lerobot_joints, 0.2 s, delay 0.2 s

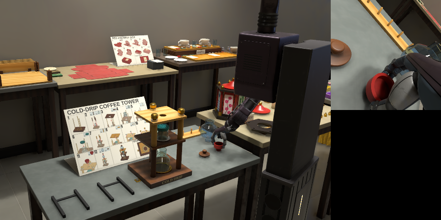R joints 37 58 -104 93 -18 -39 115, 360 -289 36, 0 0 -100, 100 -8 0, 45, tips 12 9 104, 20 67 105, 6 68 105, -8 34 53, -18 33 49. Torso joints 793. Base. Camera -463 1128 777, 61 -72 -33, -76 -65 3
{"j1.pos": 37.2, "j2.pos": 58.4, "j3.pos": -103.8, "j4.pos": 92.6, "j5.pos": -17.6, "j6.pos": -39.2, "j7.pos": 115.2, "grip.pos": 56, "thumb_x.pos": 12.5, "thumb_y.pos": 9.1, "thumb_z.pos": 104.5, "index_x.pos": 19.9, "index_y.pos": 66.8, "index_z.pos": 105.3, "middle_x.pos": 5.5, "middle_y.pos": 67.5, "middle_z.pos": 105.1, "ring_x.pos": -7.9, "ring_y.pos": 33.6, "ring_z.pos": 53.4, "little_x.pos": -17.6, "little_y.pos": 32.9, "little_z.pos": 48.6, "t1.pos": 793.4, "forward.pos": 0.0, "left.pos": 0.0, "turn_left.pos": 0.0}

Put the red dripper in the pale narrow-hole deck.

{"j1.pos": 41.5, "j2.pos": 64.4, "j3.pos": -104.1, "j4.pos": 103.6, "j5.pos": -11.5, "j6.pos": -42.9, "j7.pos": 108.5, "grip.pos": 38, "thumb_x.pos": 13.5, "thumb_y.pos": 24.3, "thumb_z.pos": 102.7, "index_x.pos": 19.2, "index_y.pos": 57.6, "index_z.pos": 104.4, "middle_x.pos": 5.5, "middle_y.pos": 59.5, "middle_z.pos": 103.3, "ring_x.pos": -7.9, "ring_y.pos": 33.7, "ring_z.pos": 50.3, "little_x.pos": -17.4, "little_y.pos": 33.0, "little_z.pos": 45.5, "t1.pos": 793.5, "forward.pos": 0.1, "left.pos": 0.2, "turn_left.pos": 0.0}
